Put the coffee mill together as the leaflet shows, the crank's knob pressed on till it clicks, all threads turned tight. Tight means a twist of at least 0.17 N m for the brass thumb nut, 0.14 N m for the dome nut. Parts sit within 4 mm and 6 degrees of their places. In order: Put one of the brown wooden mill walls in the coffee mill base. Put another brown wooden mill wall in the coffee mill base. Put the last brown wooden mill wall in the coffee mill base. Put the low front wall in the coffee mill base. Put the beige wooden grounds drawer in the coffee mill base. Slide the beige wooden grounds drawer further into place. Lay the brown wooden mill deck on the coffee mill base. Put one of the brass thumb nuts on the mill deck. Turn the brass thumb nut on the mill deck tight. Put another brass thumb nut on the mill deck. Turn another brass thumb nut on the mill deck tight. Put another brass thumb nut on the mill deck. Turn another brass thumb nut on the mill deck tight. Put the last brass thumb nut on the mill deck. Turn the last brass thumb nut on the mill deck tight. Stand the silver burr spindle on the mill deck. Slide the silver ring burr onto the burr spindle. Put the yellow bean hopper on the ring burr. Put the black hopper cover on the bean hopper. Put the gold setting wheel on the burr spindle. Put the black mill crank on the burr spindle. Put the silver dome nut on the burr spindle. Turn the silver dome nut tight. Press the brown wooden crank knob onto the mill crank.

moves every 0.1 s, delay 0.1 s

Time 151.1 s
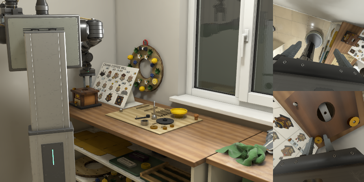C513 R411637869500600500417500444033e430543815 L320529770500600500571500570110e275454725

R501499499500442500500
R500500500500443500500e501498500
R500500500500442500500e499502500
R500501500500442500500e499502500
R500499500500442500500e500500500
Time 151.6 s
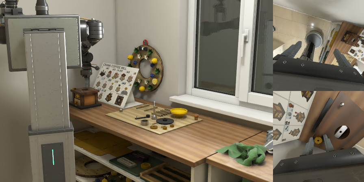C513 R411637869500600500509500400033e432541816 L320529770500600500571500570110e275454724

R500499500500442500500e500500500
R500500500500442500500e500499500
R500500500500442500500e500499500
R499500499500442500500e500500500
R500500500500442500500e499501500
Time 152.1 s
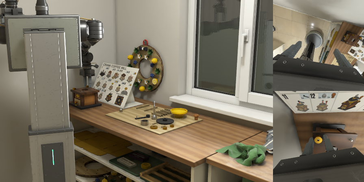C513 R411637869500600500592500460033e432541816 L320529770500600500571500570110e275454724

R500500500500441500500e501499499
R500500500500442500500e500500500
R500500500500442500500e501499499
R500500500500442500500e501500499
R500499500500442500493e501500500
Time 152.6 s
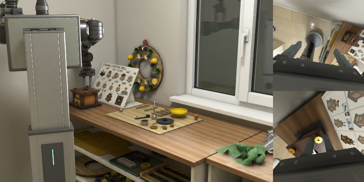C513 R411637869500600500579500561033e432540816 L320529770500600500571500570110e275454724

R500500500500456500500
R500500500500480500500
R500500500500495500493
R500500500500500500493
R500500499500501500493
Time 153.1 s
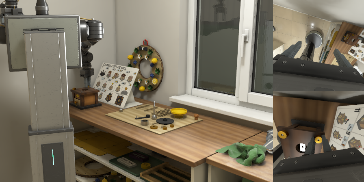C513 R411637869500600500549500587023e432540816 L320529770500600500571500570110e275454724

hold
R500500499500500500493
hold
hold
R500500499500524500500
R500500500500548501500
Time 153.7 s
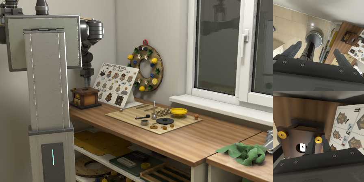C513 R411637869500600500560500580022e432541816 L320529770500600500571500570110e275454724

R500500500500557501500
R500500500500558500500
R500500500500559500500e487513495
R500500499500558500500
R500500499500558500500e496504499
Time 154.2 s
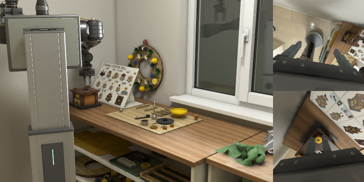C513 R411637869500600500599500486022e427547814 L320529770500600500571500571110e275454724

R500500499500557500500e502499501
R500500499500558500500e502498501
R500500499500559500500e502498500
R500499499500557500500
R500499499500558500500e500500500
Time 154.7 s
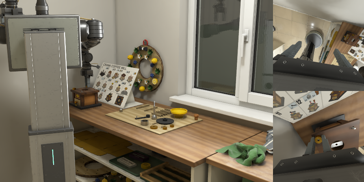C513 R411637869500600500535500407022e427547814 L320529771500600500571500571110e275454724

R500499499500558500500e504498501
R500499499500558500500e503499500
R500499499500557500500e500500500
R500499499500558500500e499501500
R500499499500558500500e500500500
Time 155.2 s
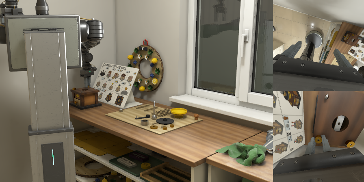C513 R411637869500600500436500423022e427547814 L320529771500600500571500571110e275454724

R500499499500559500500e501500500
R500499499500558500500e501500500
R500499499500558500500e500500500
R500499499500557500500e497502499
R500499499500554500511
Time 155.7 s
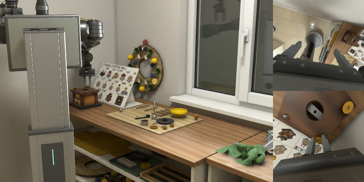C513 R411637869500600500402500521022e427547814 L320529771500600500571500571110e275454724

R500499499500534500500
hold
R500499499500502500500
R501500500500496500500
R501500501500476500500e510495503
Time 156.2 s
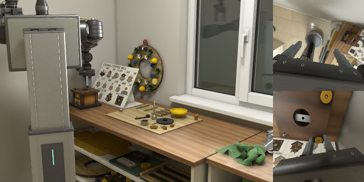C513 R411637869500600500412500547033e425548813 L320529770500600500571500570110e275454724

R500500501500455500500
R499500500500444500500
R500500499500442500500
R500499500500442500500
R500500500500442500500
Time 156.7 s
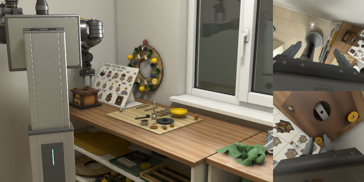C513 R411637869500600500411500455033e430544815 L320529770500600500571500570110e275454725

R500500500500443500500
R500500500500443500500
R500500500500442500500e501496501
R500499500500442500500e501500499
R500500500500442500500e500502499
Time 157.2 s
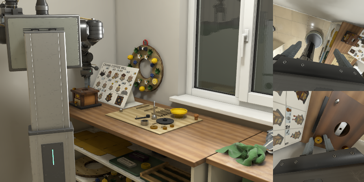C513 R411637869500600500496500400033e432541816 L320529770500600500571500570110e275454724

R500500500500441500500e500501499
R500500499500441500500e501500500
R500499500500442500500e500500500
R500500500500442500500e500501500
R500500500500443500500e500500500
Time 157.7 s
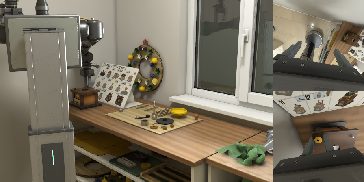C513 R411637869500600500586500450033e432541816 L320529770500600500571500570110e275454724

R500499500500443500500e501499499
R500500500500442500500e500499500
R500500499500442500500e501500500
R500500500500441500500e501500499
R500500500500441500500e501500500
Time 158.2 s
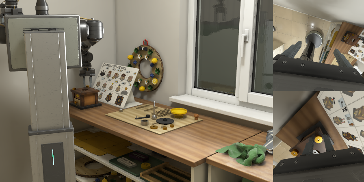C513 R411637869500600500591500541033e432541816 L320529770500600500571500571110e275454725

R500500500500445500493e500501500
R500499500500466500500
R500500500500488500493
R500500500500498500493
hold
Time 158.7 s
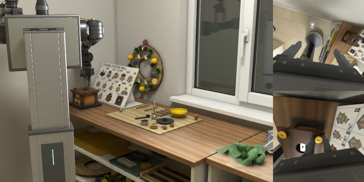C513 R411637869500600500549500587024e432541816 L320529770500600500571500570110e275454725

R500500499500500500493
hold
R500500499500500500493
hold
hold
R500500500500524500500
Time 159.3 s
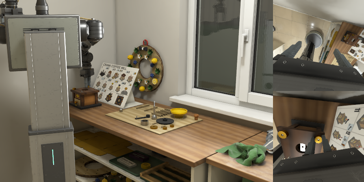C513 R411637869500600500549500587023e432540816 L320529770500600500571500570110e275454725

R500500500500548500500
R500500500500558500500
R500500500500558500500
R500500500500559500500
R500500500500558500500e495505497
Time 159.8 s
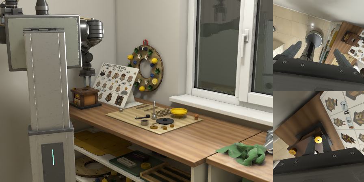C513 R411637869500600500598500518023e428546814 L320529770500600500571500571110e275454725

R500500499500557500500
R500500499500558500500e502500500
R500500499500558500500e503499501
R501500500500558500500e501500500
R501500500500558500500e499501500
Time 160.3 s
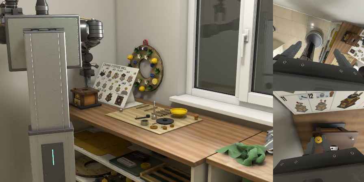C513 R411637869500600500564500423022e428547814 L320529770500600500571500570110e275454724

R501499500500559500500e500500500
R501499499500558500500e502500500
R501499499500559500500e500500500
R501499499500558500500e499501500
R501499499500557500500e500500501
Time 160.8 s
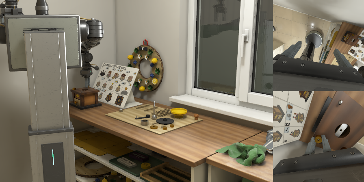C513 R411637869500600500463500407022e427547814 L320529771500600500571500571110e275454725

R501499499500559500500e503499501
R501499499500559500500e502499501
R500499499500558500500e499500500
R500499498499559500500e499498500
R500499499500558500500
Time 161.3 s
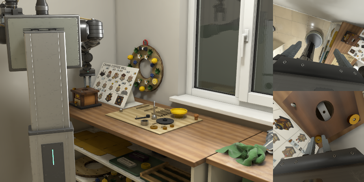C513 R411637870500600500401500489022e427547814 L320529771500600500571500570110e275454724

R500499499500553500511
R500499498500534500500
hold
R500499499500502500500
R500500500500496500500
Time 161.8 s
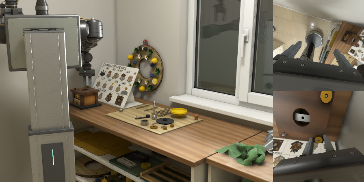C513 R411637869500600500413500549033e424548813 L320529770500600500571500570110e275454725

R500500501500476500500
R500500501500454500500
R500499500500445500500
R500499499500442500500
R500500499500442500500
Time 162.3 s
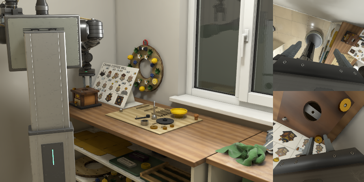C513 R411637869500600500401500486033e430545815 L320529770500600500571500570110e275454725

R500500500500442500500
R500500500500442500500
R500499500500442500500
R500500500499442500500e500494500
R500500500500443500500e500499500
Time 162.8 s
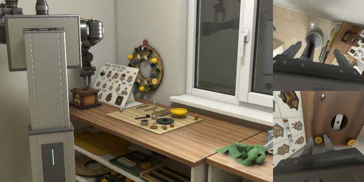C513 R411637869500600500466500406033e432541816 L320529770500600500571500570110e275454724

R499500500500443500500e499501499
R500500500500442500500e499499500
R500500499500442500500e500501500
R500499500500442500500
R500500500500442500500e500500499
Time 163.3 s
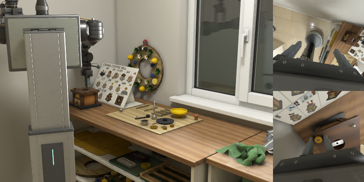C513 R411637869500600500565500424033e432540816 L320529770500600500571500571110e275454725

R500500500500442500500e500502499
R501500500500443500500e501501499
R500500500500442500500e500498500
R500500500500442500500e500500499
R500500499500442500500e501501500
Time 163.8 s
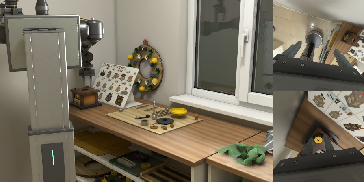C513 R411637869500600500598500522033e431541816 L320529770500600500571500571110e275454724

R500499500500442500500e501500499
R500499500500446500493e501500499
R500500500500466500500
R500501500500487500500
R499500500500498501493
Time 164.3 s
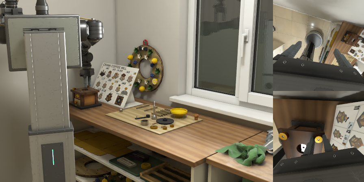C513 R411637869500600500549500587026e432541816 L320529770500600500571500570110e275454725

hold
R500499499500500500493
hold
R500499499500500500493
hold
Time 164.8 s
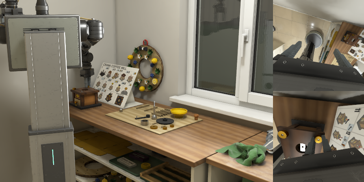C513 R411637869500600500549500587022e432540816 L320529771500600500571500570110e275454725

hold
R500499500500524500500
R500499500500547500500
R500499500500555500500
R500499500500556500500
R500499500500556500500
